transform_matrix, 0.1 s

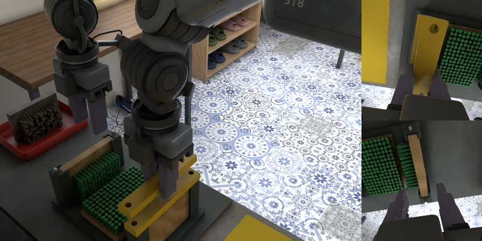R 389 -303 1064, 1 0 -100, 0 -100 0, 44. L 412 -110 1042, 0 0 -100, 0 -100 0, 25. Base. Camera 726 191 1488, -62 -51 -60, -63 78 -1
right matrix: 1.000 -0.004 0.007 0.389 -0.004 -1.000 0.002 -0.303 0.007 -0.002 -1.000 1.064; gripper: 0.044
left matrix: 1.000 0.002 -0.001 0.412 0.002 -1.000 -0.004 -0.110 -0.001 0.004 -1.000 1.042; gripper: 0.025
base: 0.000 0.000 0.000

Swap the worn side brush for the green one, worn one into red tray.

right matrix: 1.000 -0.003 -0.002 0.383 -0.003 -1.000 -0.003 -0.303 -0.002 0.003 -1.000 1.082; gripper: 0.075
left matrix: 1.000 0.001 -0.001 0.412 0.001 -1.000 -0.004 -0.110 -0.001 0.004 -1.000 1.042; gripper: 0.000
